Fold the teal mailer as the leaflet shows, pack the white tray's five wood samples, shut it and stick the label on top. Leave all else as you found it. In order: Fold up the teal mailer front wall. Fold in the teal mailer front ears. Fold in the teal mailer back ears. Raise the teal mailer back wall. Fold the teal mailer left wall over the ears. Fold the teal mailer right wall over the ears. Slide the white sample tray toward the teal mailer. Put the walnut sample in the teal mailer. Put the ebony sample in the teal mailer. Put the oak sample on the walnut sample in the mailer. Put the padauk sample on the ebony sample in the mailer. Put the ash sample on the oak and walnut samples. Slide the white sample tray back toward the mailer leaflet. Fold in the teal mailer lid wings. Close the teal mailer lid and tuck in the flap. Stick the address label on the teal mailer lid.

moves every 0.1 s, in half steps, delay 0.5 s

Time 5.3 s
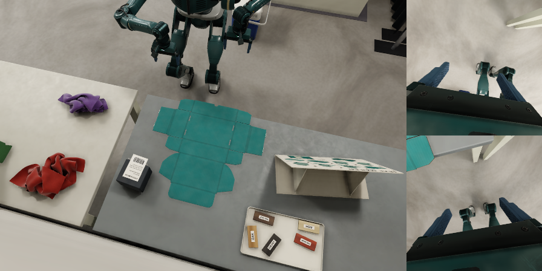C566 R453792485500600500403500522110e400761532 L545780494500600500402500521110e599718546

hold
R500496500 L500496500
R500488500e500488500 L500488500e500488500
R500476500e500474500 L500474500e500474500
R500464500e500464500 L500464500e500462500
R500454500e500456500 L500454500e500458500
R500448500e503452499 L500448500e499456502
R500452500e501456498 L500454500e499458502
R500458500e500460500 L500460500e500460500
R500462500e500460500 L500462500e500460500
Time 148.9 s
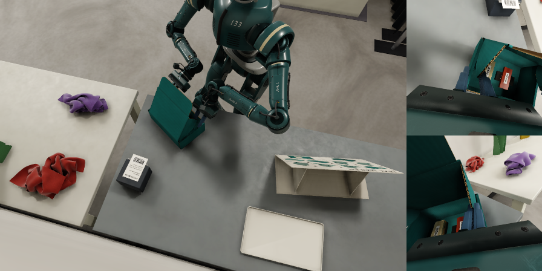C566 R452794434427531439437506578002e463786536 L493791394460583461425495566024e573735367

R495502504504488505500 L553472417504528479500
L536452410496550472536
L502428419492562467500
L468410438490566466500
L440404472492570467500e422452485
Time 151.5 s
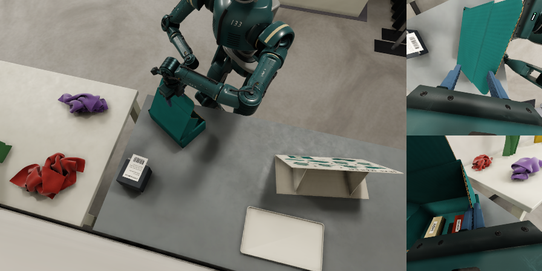C566 R450795435434531432427497569002e456781542 L472760405500600500573500569060e541713374

L498548496
L493546489
L487544483
L484538481499498502481
L486530484
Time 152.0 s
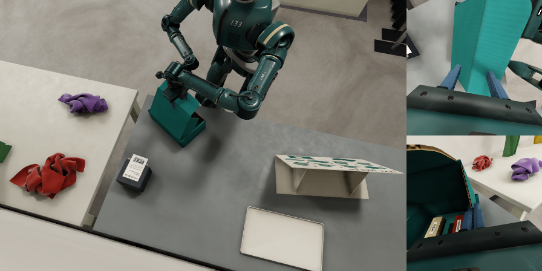C566 R450795436434531431427497569002e456781542 L475770408500600500573500569060e542717373

L490522489
L494514494
R500500500498498499514 L498508496
hold
hold
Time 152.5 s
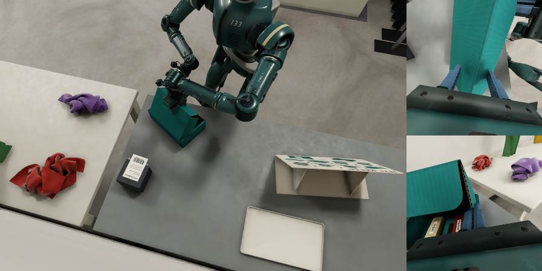C566 R450795436434531432427497569002e456781542 L472780406500600501572499569053e541722374

R500502500
R505500503501500498500
R524490526512500488500
R537476551522500479500
R505464561525500475500e472470523
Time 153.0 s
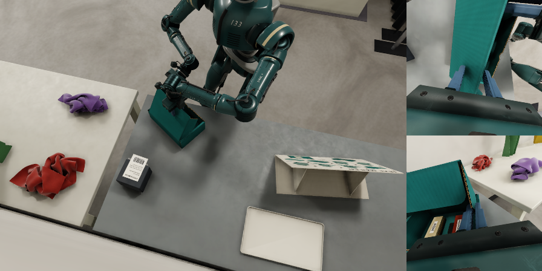C566 R450794436434531431427498569015e456781542 L471782405500600500572500569042e541723374

R461460560525500475540e449446530
R445464548524500477540 L503510502494500506500
R452474532521502480540 L507514507488500512500
R457478525520502482540 L511518509484500514500
R457480525520502482500 L511518509483500516500
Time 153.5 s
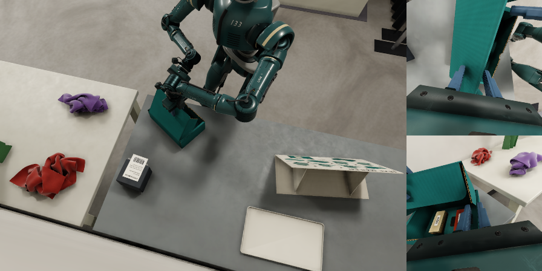C566 R455791443439545435427499568016e454778545 L471782405500600500572500569042e541723374

R456480527519502481500 L514524511481500519500
R458482523519502481500 L516532512478500521500
R458482523520502482500 L519536511475500525500
R458482523519502481500 L517538510475500525500
R459482524519502481500 L514538508476500523500e495518504
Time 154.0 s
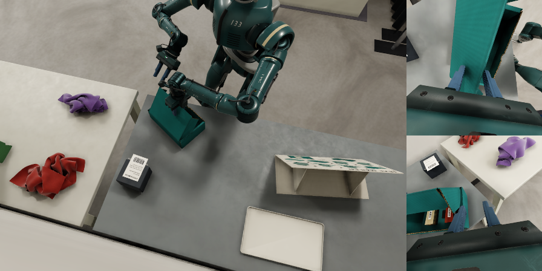C566 R443782454449568447427499569048e443766550 L473784407491599491572513568042e544723373

R463482522518502483500 L510536506478500521500
R468484518515502488500 L509536505478500521500
R474488515510500492500 L509534505481498519500
R485494509505500496500 L505522503488498512500
hold
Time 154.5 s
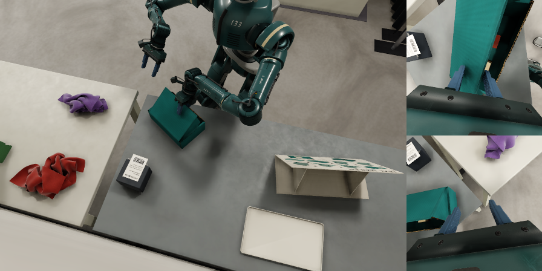C566 R431777461462584462429500570066e438757550 L477792410468590470565544562042e545727372

hold
hold
hold
L505500503512500488506
L510498506521500478516
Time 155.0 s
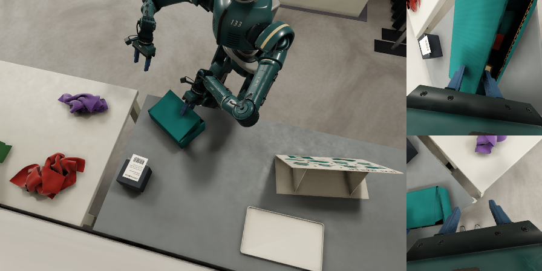C566 R424774465470591470429500571066e436753550 L478799412454577456556563553042e543734374

L511498509526500473500
L508500510526500473514
L510504511526500473500
L512506512526500473505
L512514512526500473500e501498498
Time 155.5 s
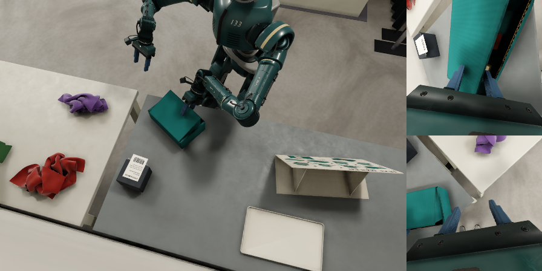C566 R424774465470591470429500571066e436753550 L480799412461584463561554558054e544732374

L510520511526500473500e497502501
L506520506525500475500
L502518504522500479500
L502518501515500488500
L502520501
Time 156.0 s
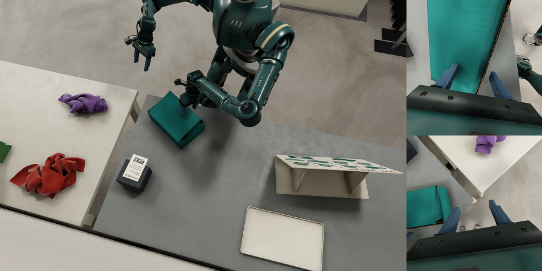C566 R424774465470591470429500571066e436753550 L483800415484598484571522567073e545730373

hold
L502502501499500497460
L502476497501500498460
L505442491500500500460
L509418477500500500467
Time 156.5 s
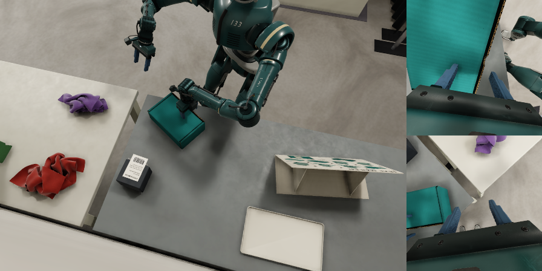C566 R424774465470591470429500571066e436753550 L483805416499600500573500569072e544733373

L516414463
L523426446500500500500e548454480
L528436435
L528450435
L524462445
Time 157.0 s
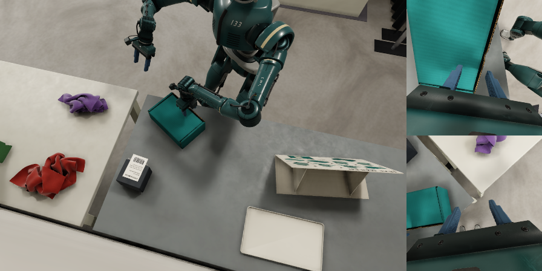C566 R424774465470591470429500571066e436753550 L485794414500600500573500569045e547727372

L515480467
hold
R500500500
hold
hold
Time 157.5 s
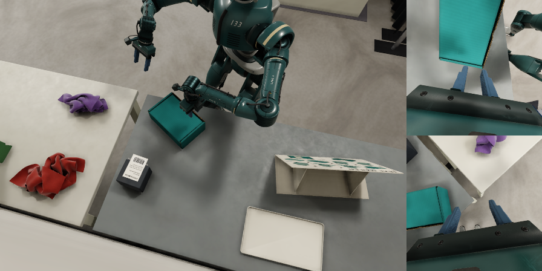C566 R424774465470591470429500571066e436753550 L491778398500600500573500569030e561719367

hold
B500499501
B501497503
B502493506
B502489509
B503486513
B504483516
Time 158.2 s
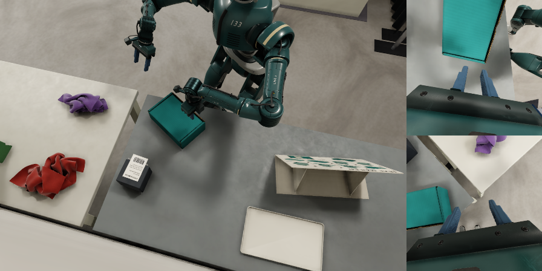C566 R424774465470591470429500571066e436753550 L492777397500600500572500569030e562718367

B505480519
B506477521
B507474524
B507472526
B507470529
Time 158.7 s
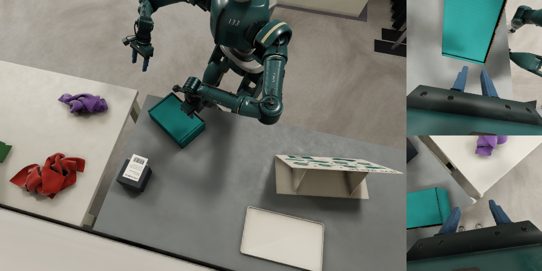C566 R421774464471591469427500568066e428753549 L491777398500600500570500571030e562718371

B508467531
B509466531
B510464533
B510464534
B510462535
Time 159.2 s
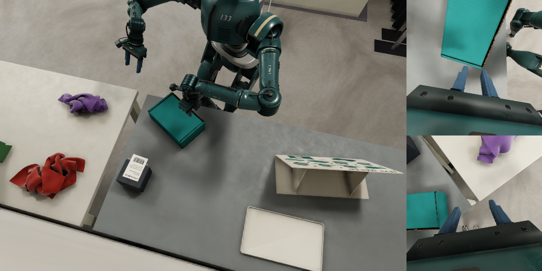C566 R413774460474591467421500561066e411753546 L488777401500600500563500577030e561719382

B509462535
B509462536
B510462536
B510463535
B510463534
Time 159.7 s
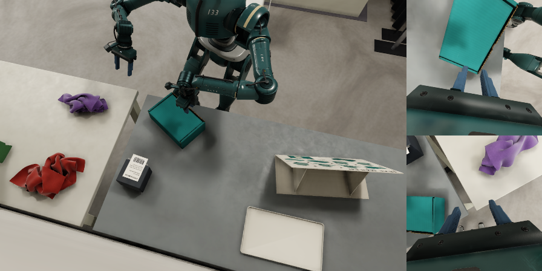C566 R402774455478591464414500551066e389753539 L484777406500600500553500585030e558719395

B509464533
B509466532
B508468530
B508469529
B507471527
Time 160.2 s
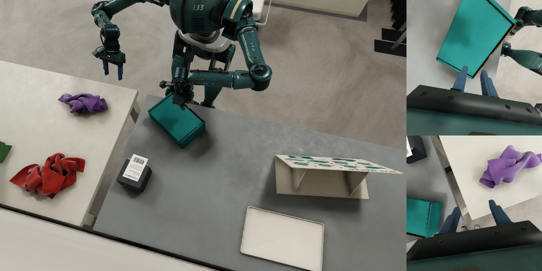C566 R391774447483591461408500539066e367753529 L479777410500600500541500591030e554719410

B506474524
B506478521
B505481518
B504483515
B503486513
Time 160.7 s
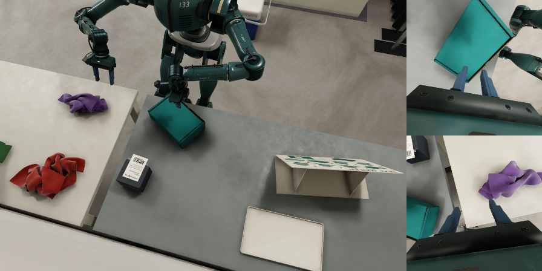C566 R382774439488591459404500528066e349753518 L474777413500600500530500595030e549719421

B502490510
B501493506
hold
hold
hold
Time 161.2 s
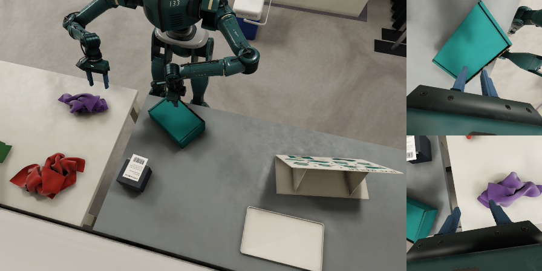C566 R377774434491591459402500521066e340753511 L471777414500600500523500597030e545719427

hold
hold
R536498506510476504500 L476500474477502507500
R577496512522452506500 L452500445455504512500
R608496515525442508500e524474419 L434502424447506514500
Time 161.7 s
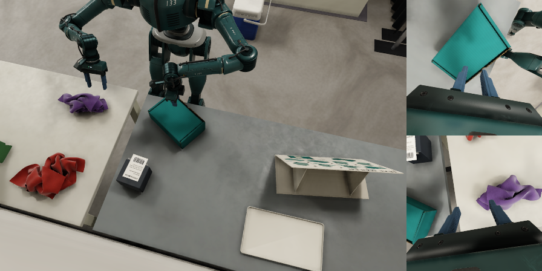C566 R376774433492591458402500519066e338753510 L470777414500600500522500598030e544719428

R622496516525442508500e524444407 L424504409444506515500
R628494520525442508500e533430400 L417504402444506515500
R628494520526442507500e547426400 L417504405446506516500
R630496521526442507500e566426400 L417508405443506517500
R626496521525444508500e581432406 L421510407446506516500
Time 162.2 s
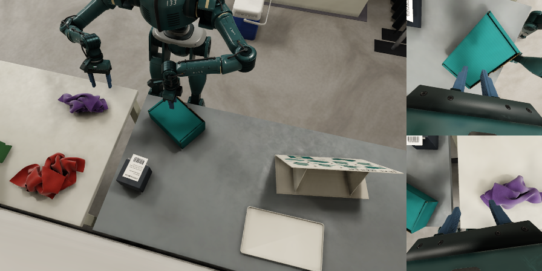C566 R387773435497594467400496496066e342752499 L463777407494598479523522595030e540719427

R607494516522454506500e584454425 L431512421455504512500
R582496512515468502500e571480449 L446510439469504509500
R544498508507484500500 L469504467482502506500
L490500489
hold
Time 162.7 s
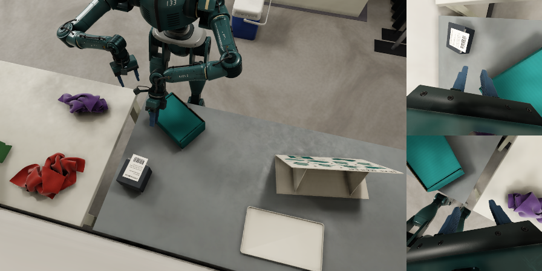C566 R422772440502600490418496443066e357732472 L441779381479573435522568570030e525725423

R501500498
R501500498500500500500 L499506497
L500530488492500502500
L498556480485500505500
L497576475484500507500
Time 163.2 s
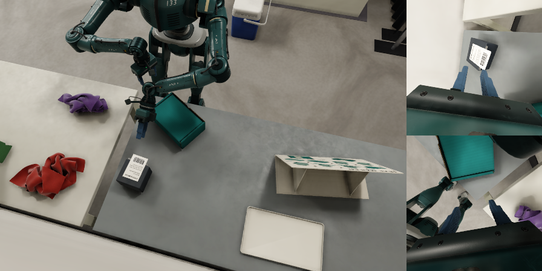C566 R436771442500600500431500428066e366730465 L431780371474558422518582554030e518729423

L497580470485500505500e478554513
L493572458486502503500e465548511
L486552447488502504500e458540512
L485532448493500503500e460526511
L487514459e468510506
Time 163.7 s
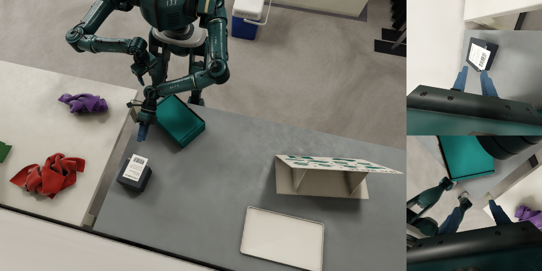C566 R437771442500600500431500428066e367730465 L431788368473551419516586549030e516737424

L495502478
hold
hold
L500500500500500500470
hold
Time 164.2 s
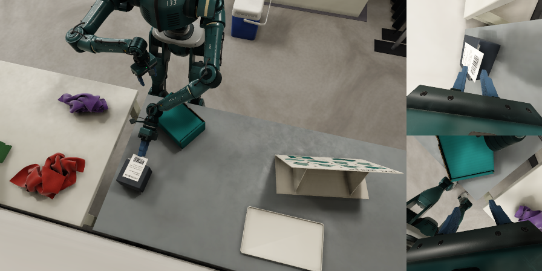C566 R436771442500600500431500428066e367730465 L428803356471542414514591540030e507746427

hold
hold
hold
L500502500500500500500
hold
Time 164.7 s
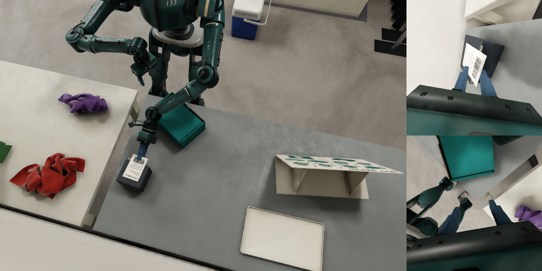C566 R437771442500600500431500428066e367730465 L427803354471542414514591540018e506746427

hold
L502482508
L506456520
L516426538499506502500
L527418556499514502500e581448486
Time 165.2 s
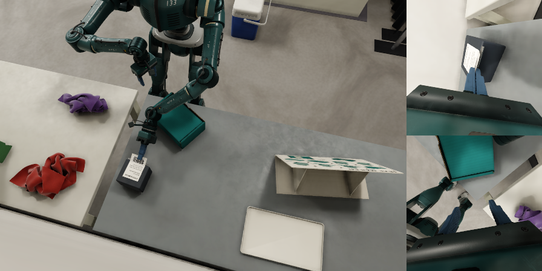C566 R437771442500600500431500428066e367730465 L427803354471542414514591539000e506746427

L546436578497520501500e601454496
L563464597496524502500e615472512
L573484608496526502500
L576492610496526502500
L576496610496526502500
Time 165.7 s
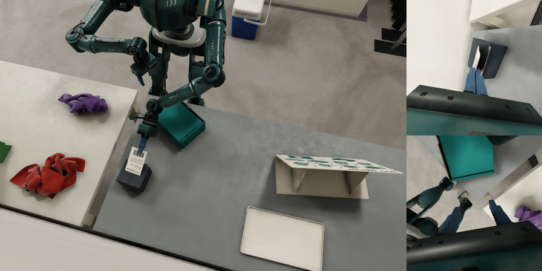C566 R436771442500600500431500428066e367730465 L431789362466541416515591538000e518738424

L574496609496526502500e609494560
L574496609495526504500e605488569
L570496604495524504500
L562496590499520502500
L549498570500512500500
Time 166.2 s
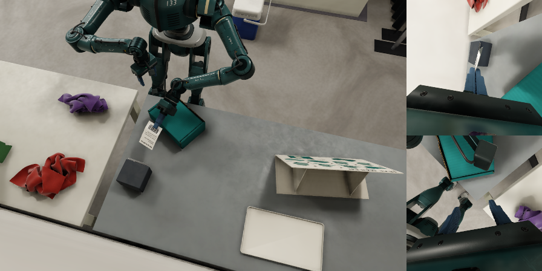C566 R437771442500600500431500428066e367730465 L450783390446538424522593531000e550734433

L525500539
L506502513499502502500
hold
hold
R518508474500500500460 L499530497
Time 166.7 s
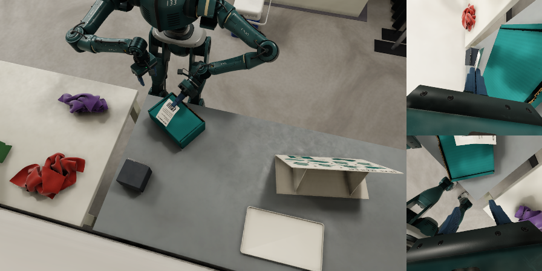C566 R437771442500600500431500428066e367730465 L468782415433535435525594524000e574731452

R535518446499500502460 L498558496501500498500
R544522431499500502460 L504560500
R547522428497500501463 L511548509e492518498
R547522428 L512540512e496514500
R547528428 L509534508e495516501
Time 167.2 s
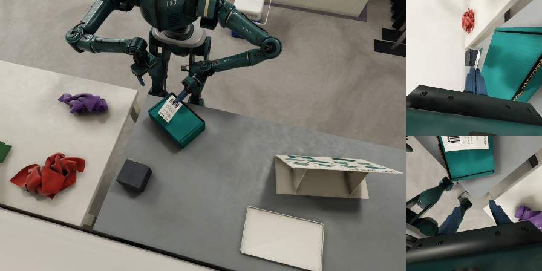C566 R438772440500600500431500428066e368730464 L468784416432534435524594523000e574733453

R545538434498502499500 L507528504e497508498
R541552441497502501500 L505522503e497506498
R532568459
R523578474 L502504501
R513576489
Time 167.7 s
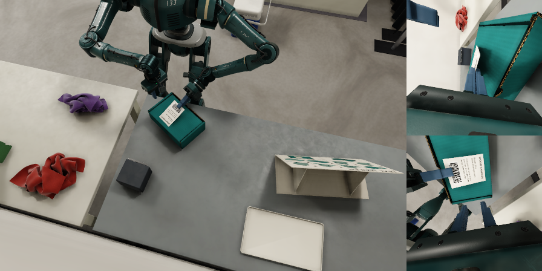C566 R450779420499600500431499428021e386730458 L470797418432534435525594524000e572738452

R505566499
R502548501
R502530501
R502520501
R500516500
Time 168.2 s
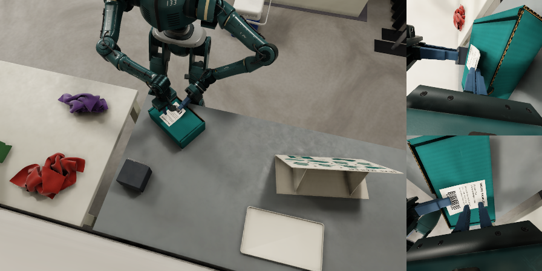C566 R458796411498600499430498428020e400738457 L471800419432534436525594524000e572739451

hold
hold
hold
L498492499
L498490499498500503514
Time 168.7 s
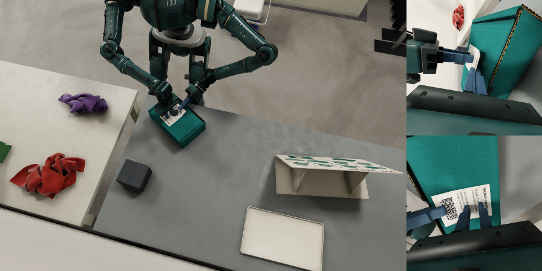C566 R458804411499600498430498428020e401742458 L471801419432535436526594524000e571739451

L498490499498500503512
hold
hold
L503502502
L509502508
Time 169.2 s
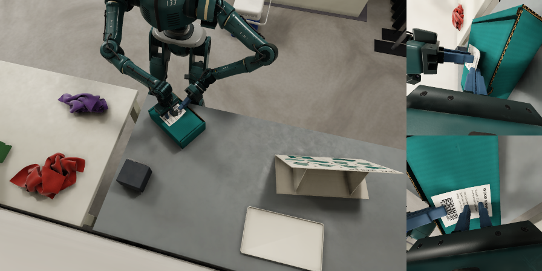C566 R458804411499600499430499428020e401742458 L471800418432534435525594523006e571739451

L517500515
L522492521
L530484520
L540470499
L551460470
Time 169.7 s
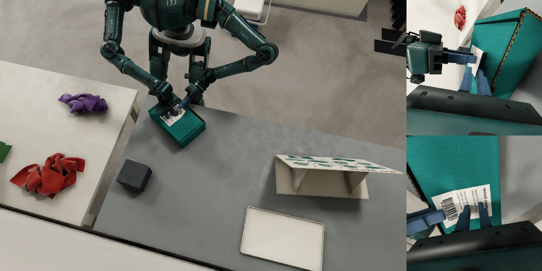C566 R458804411498600498430498428020e401742458 L472799419432534435525594523012e572739452

L555460445498500503500
L553466425494500506538
L550470411494500506500
L548476405494500506500
L547478407493500507500
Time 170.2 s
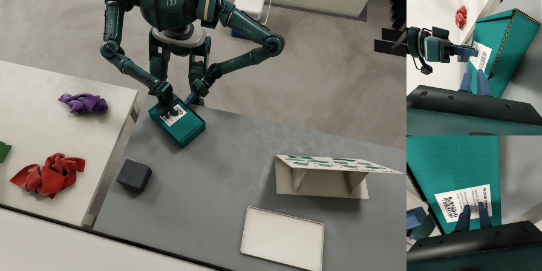C566 R458804411498600498430498428020e401742458 L482793420432534435525594523012e581731462

L546478409493498507500
L541480417496498507500
L535484432496500507500
L521490459
L506498487499500502500
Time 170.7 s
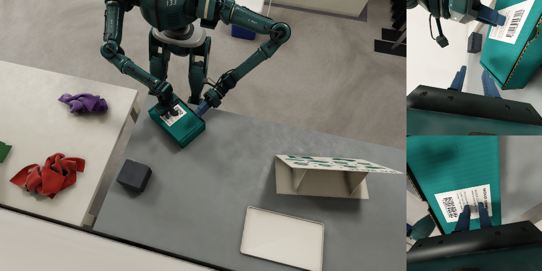C566 R458804411498600498430498428020e401742458 L495785397430526434520596518045e585726468

hold
hold
R502486504
R509464512
R525466527e501482494
